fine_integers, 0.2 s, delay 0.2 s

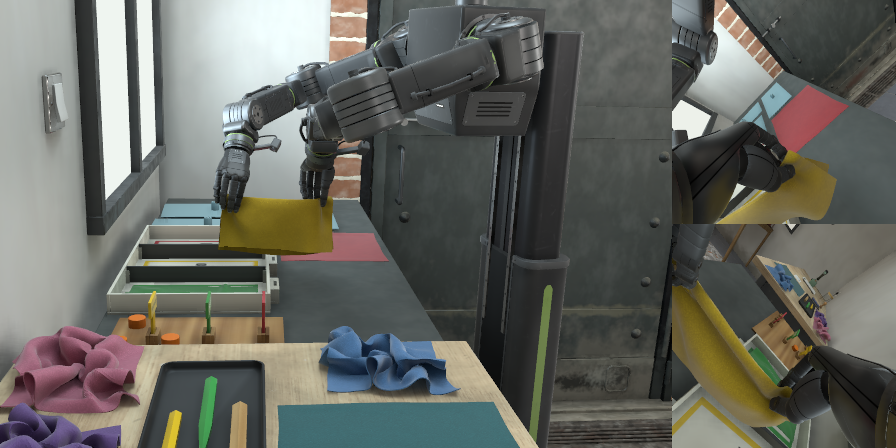R 496 -105 161, 16 0 -99, 17 99 2, 0, tips 13 29 104, 17 40 105, 4 39 106, -10 39 102, -23 40 92. L 318 -79 173, 3 -2 -100, 16 99 -1, 0, tips 15 -39 102, 17 -52 104, 3 -40 106, -10 -41 102, -23 -43 92. Base. Camera 681 1340 501, -26 -93 -25, -97 26 3
49555,-10517,16121,2506,29673,131,0,1299,2920,10430,1650,4000,10470,437,3943,10601,-1009,3866,10215,-2287,4015,9207,31812,-7916,17340,2499,31018,-269,0,1473,-3947,10237,1723,-5210,10432,325,-4015,10641,-1042,-4147,10224,-2310,-4309,9175,0,0,0

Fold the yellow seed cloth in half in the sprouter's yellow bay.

55487,-12151,15871,2527,29069,-7,0,1426,4322,10005,1634,3003,10073,356,3388,10358,-1009,3860,10215,-2277,4012,9207,37767,-9534,17185,2345,30419,-403,0,1385,-4682,9926,1777,-4904,10334,394,-3408,10323,-1042,-4141,10224,-2264,-4371,9172,1,9,3
